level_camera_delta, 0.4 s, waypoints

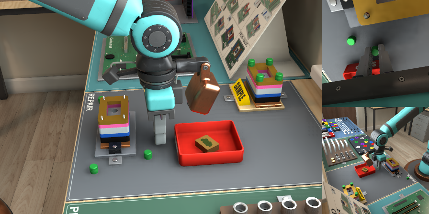R -18 483 642, 0 100 0, -12 0 99, 13. Camera 506, -2 55 84, 100 3 0

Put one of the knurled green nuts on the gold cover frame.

R497441501500414500487
